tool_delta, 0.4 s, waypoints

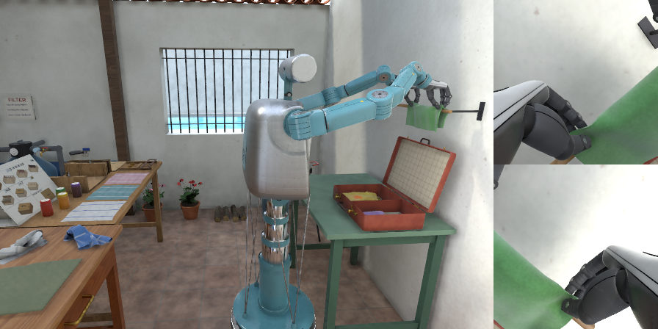R 863 101 1318, 38 93 3, 92 -38 8, 4, tips 15 36 124, 21 54 125, 4 55 125. L 848 103 1506, 37 93 3, -92 38 -8, 6, tips 15 -34 124, 21 -55 126, 4 -55 124. Base. Camera 682, 0 27 96, 100 0 0

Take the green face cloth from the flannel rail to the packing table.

R499503499500500500496t501510497i499494498m500497499 L500498500500500500494t501488497i499508497m500503499 B500500500
